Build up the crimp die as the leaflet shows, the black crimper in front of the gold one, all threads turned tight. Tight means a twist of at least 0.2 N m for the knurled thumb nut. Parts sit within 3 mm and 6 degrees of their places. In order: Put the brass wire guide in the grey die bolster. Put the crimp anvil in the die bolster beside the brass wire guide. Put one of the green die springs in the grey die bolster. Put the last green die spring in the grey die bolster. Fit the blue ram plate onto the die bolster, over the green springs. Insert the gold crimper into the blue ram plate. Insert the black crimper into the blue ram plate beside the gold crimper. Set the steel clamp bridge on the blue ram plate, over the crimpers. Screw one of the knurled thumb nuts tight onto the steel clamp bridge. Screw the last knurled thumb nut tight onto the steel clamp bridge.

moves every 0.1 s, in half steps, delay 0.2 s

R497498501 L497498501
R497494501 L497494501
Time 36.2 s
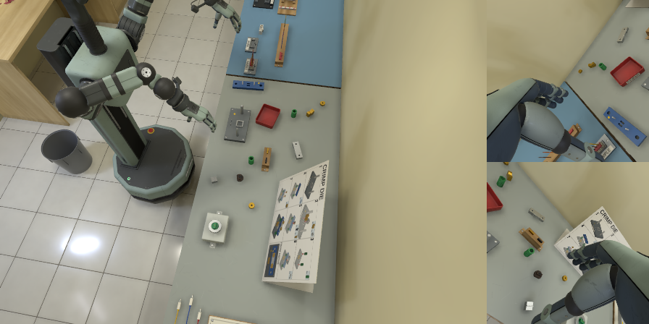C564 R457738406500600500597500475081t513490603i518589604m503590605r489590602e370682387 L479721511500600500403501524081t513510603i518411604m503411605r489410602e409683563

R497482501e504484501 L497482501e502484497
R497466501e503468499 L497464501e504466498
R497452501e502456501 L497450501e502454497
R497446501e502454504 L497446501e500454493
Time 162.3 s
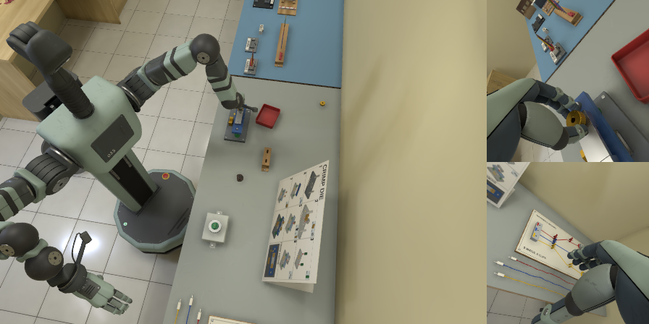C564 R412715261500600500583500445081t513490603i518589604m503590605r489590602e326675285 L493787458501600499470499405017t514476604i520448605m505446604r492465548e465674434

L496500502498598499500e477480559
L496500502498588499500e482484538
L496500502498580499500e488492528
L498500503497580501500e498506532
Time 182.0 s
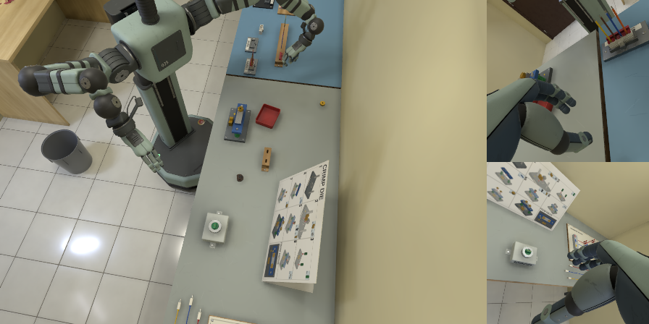C564 R423715360500600500570500429081t513490603i518589604m503590605r489590602e344675401 L555782523500600500585500552042t513488605i520434606m505434605r492466556e521698541

L548522450501406498500
L550524447499400497500
L552526444498396499500
L552524444498394499500
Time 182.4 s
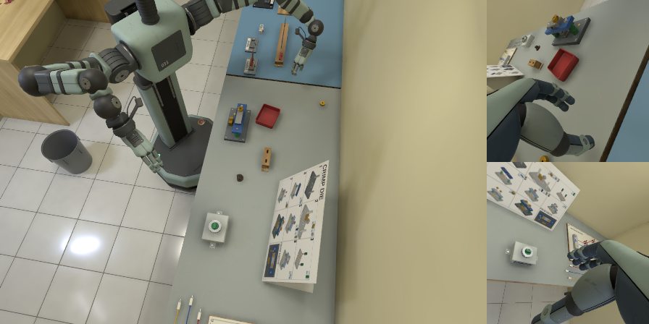C564 R423715360500600500570500429081t513490603i518589604m503590605r489590602e344675401 L564787513501600501536499593048t513491605i520431606m505430605r492466556e520699545

L553526442501392498500
L552524444501396498500
L552524444501396498500
L552526444501396498500e511510445
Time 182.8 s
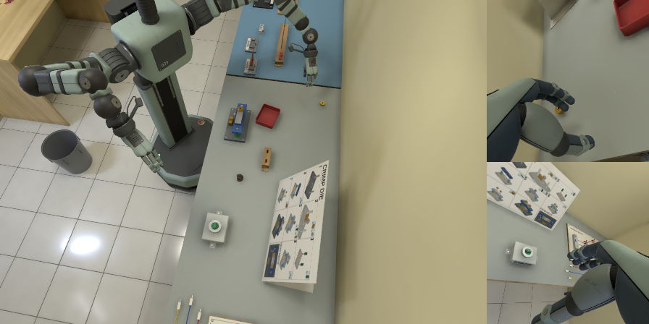C564 R423715360500600500570500429081t513490603i518589604m503590605r489590602e344675401 L576793501500600500462500592048t513491605i520431606m505430605r492466556e520697543

L552526444501396498500
L550524447502400497500
L545522451501410496500
L536518457499426497500
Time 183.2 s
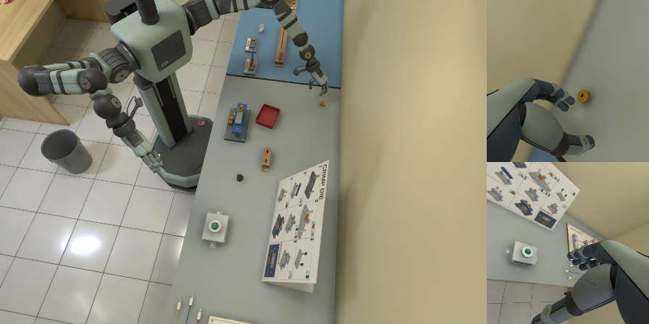C564 R423715360500600500570500429081t513490603i518589604m503590605r489590602e344675401 L587798489500600501409500542048t513491605i520431606m505430605r492466556e523700528

L525512471501446498500
L515508481500464500500
L506504492500482500500
hold
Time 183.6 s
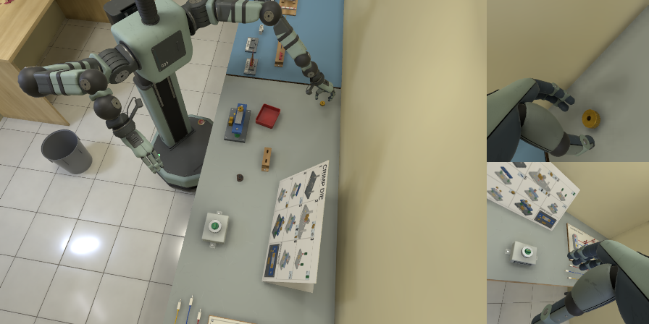C564 R423715359500600500570500429081t513490603i518589604m503590605r489590602e344675401 L594801482501600500400501501048t513491605i520431606m505430605r492466556e522708512

hold
L498498503
Lt500497500i500501500m500502500
L497506501t500494500i500505500m500505500
L497514501499502497500m500505500
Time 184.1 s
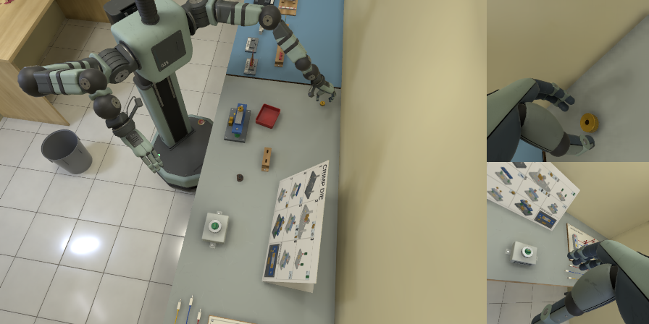C564 R423715360500600500570500429081t513490603i518589604m503590605r489590602e344675401 L594801482500600500400500499048t513491605i520431606m505430605r492466556e522709511

L498520499t500495500i500505500m500505500
L497522501t500496500i500506500m500505500
L497518501t500496500i500506500m500505500
L497512501t500496500i500506500m500505500
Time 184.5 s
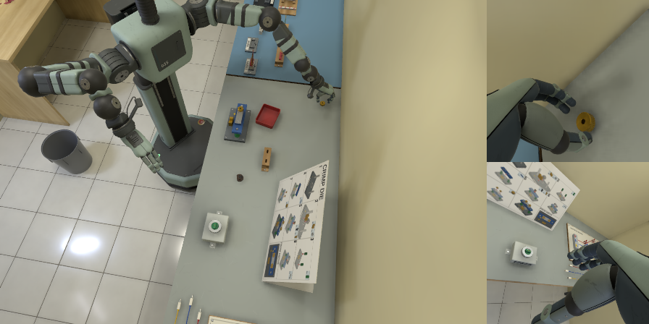C564 R423715360500600500570500429081t513490603i518589604m503590605r489590602e344675401 L594805482502600500400502500036t513485605i520436606m505436605r492466556e522712510

L497506501t500496500i500506500m500505500
L497504501t500495500i500506500m500505500
Lt500495500i500506500m500505500
Lt499495500i500506500m500505500
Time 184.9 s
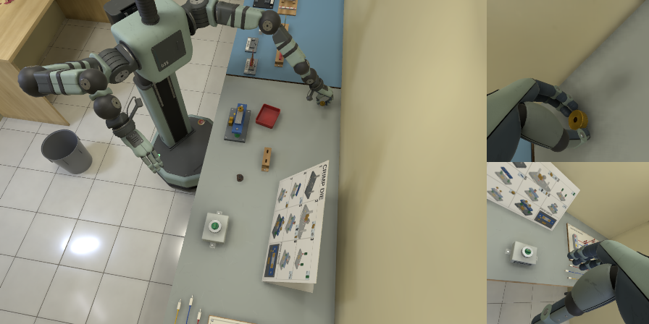C564 R423715360500600500570500429081t513490603i518589604m503590605r489590602e344675401 L594807481502600500400502500025t513480605i520444606m505443605r492466556e521714510

Lt500500499i500501500m500506500
Lt500496499i499503499m500501499
Lt501491498i499505498m500502498r500500499
Lt501486497i499506498m500503498r500500497
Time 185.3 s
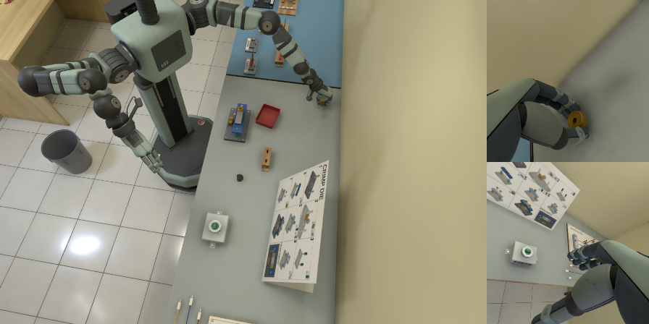C564 R423715360500600500570500429081t513490603i518589604m503590605r489590602e344675401 L594807481502600500400502500021t512480605i520447606m505447606r492466556e521714510

L499494502t501489498m500503499
L499486502
L481480497500486500500t502490498r500500498
L450478485500464500500r500500498
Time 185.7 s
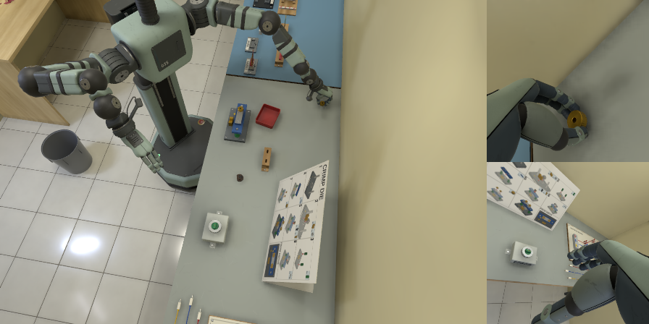C564 R423715360500600500570500429081t513490603i518589604m503590605r489590602e344675401 L594807481502600500400502500019t512478605i520447606m505446605r492466553e521714510

L421474471500442500500t502489497m500504498r500500498
L405472465500428500500i499507498r500500498
L398472462500422500500t502488497m500505498r500500498
L393472462502420501500t502487497i499508498r500500498
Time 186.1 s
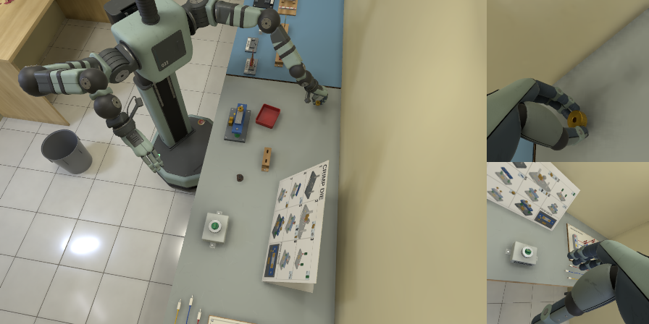C564 R423715360500600500570500429081t513490603i518589604m503590605r489590602e344675401 L582803477501600500404501471019t512478605i520447606m505447605r492466551e518709502

L394474465502418501500r500499498e447512407
L394474465502418501500e437508404
L395472463500420500500e429508409
L393472462500420500500e430512421
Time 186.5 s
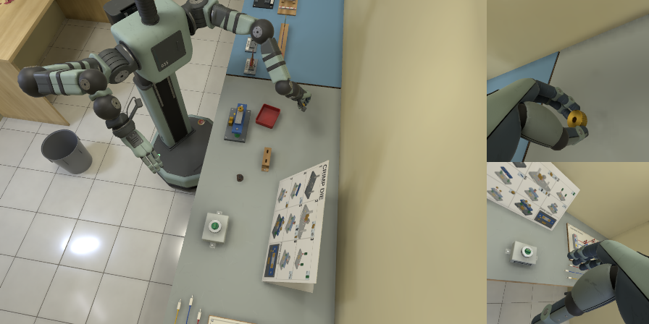C564 R423715360500600500570500429081t513490603i518589604m503590605r489590602e344675401 L561797469501600500436501423019t513478605i521447606m506447605r492466548e509709485

L395472463499420502500r500499499e432516433
L396472464499420502500e433512443
L395472463499418502500e444504455
L394476467501420503500e459490472
